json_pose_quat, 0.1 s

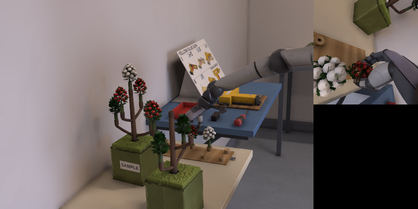R 583 -409 85, 14 -17 -97, 78 62 0, 35, tips 12 16 104, 20 63 105, 5 63 104, -8 34 50. Base. Camera 216 1068 705, 31 -90 -31, -95 -31 -6
{"arm": {"position": [0.583, -0.409, 0.085], "rotation": [0.101, 0.433, 0.894, -0.048], "gripper": 0.035, "thumb": [0.012, 0.016, 0.104], "index": [0.020, 0.063, 0.105], "middle": [0.005, 0.063, 0.104], "ring": [-0.008, 0.034, 0.050]}, "base": [0.000, 0.000, 0.000]}

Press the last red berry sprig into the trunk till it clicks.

{"arm": {"position": [0.583, -0.409, 0.095], "gripper": 0.019, "thumb": [0.015, 0.036, 0.099], "index": [0.019, 0.054, 0.103], "middle": [0.005, 0.054, 0.102], "ring": [-0.008, 0.034, 0.049]}}
